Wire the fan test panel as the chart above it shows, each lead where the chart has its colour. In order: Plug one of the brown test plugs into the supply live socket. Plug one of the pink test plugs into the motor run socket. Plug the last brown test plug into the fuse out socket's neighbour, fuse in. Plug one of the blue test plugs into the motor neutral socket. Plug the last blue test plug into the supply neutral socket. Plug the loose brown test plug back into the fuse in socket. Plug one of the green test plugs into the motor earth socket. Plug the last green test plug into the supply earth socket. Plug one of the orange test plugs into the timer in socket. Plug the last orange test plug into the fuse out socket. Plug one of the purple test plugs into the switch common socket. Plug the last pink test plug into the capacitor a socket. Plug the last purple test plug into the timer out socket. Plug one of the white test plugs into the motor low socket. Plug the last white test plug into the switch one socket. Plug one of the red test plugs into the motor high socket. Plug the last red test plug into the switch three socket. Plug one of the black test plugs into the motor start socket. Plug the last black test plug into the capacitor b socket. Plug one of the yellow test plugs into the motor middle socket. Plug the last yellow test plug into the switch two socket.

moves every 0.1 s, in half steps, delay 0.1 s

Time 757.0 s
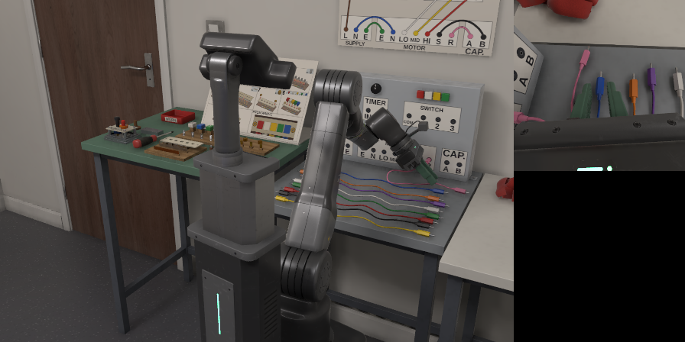C522 R629655609565571472460500409022e544573558

R500498500
hold
hold
R503506497500506500500
R509514492500512500500
R512524489500514500500
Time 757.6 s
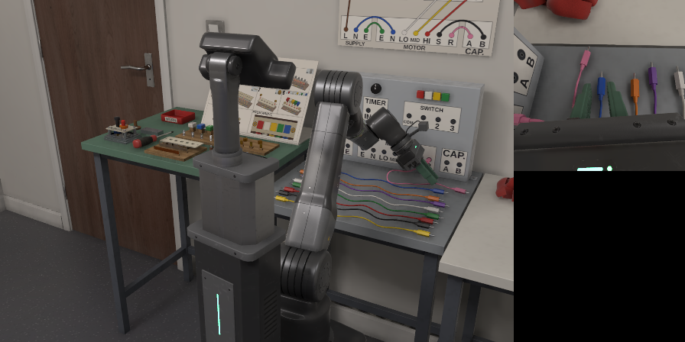C522 R629656609564571470457500410022e546574560

R512528489500516500500
R509524492
R504514495500504500500
hold
R501500498
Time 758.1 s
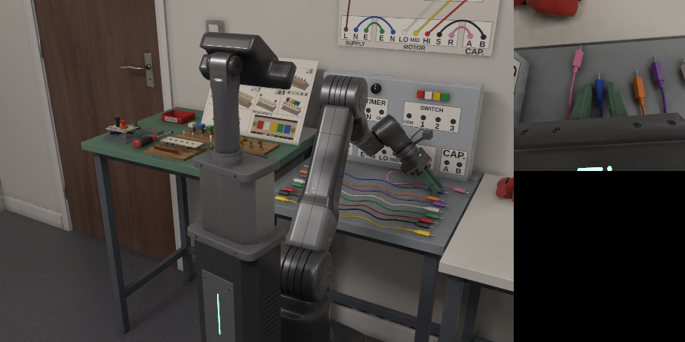C522 R632662607561571464448500414022e549577563

R501498498500500500478
hold
hold
hold
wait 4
R498494499500496500500
